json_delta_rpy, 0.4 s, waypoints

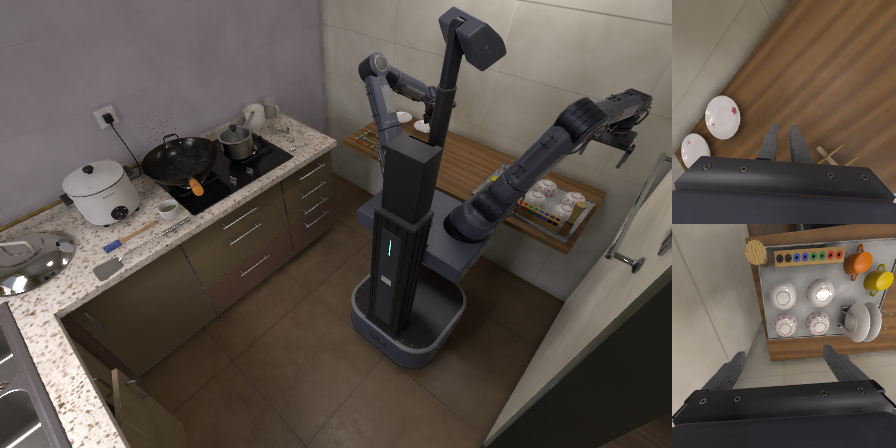R 463 -385 1017, 17 0 -99, 2 100 1, 110. L 488 272 857, 42 0 -91, -72 -62 -32, 15. Base. Camera -914 -439 1782, 49 50 -72, 69 -73 -3

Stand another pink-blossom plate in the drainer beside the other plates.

{"right": {"position": {"x": -0.1, "y": 0.1, "z": 0.1}}, "left": {"position": {"x": 42.1, "y": 106.9, "z": -40.5}, "rotation": {"roll": 22.0, "pitch": -9.3, "yaw": -15.8}}, "base": {"forward": -0.1, "left": 0.1, "turn_left": 0.0}}
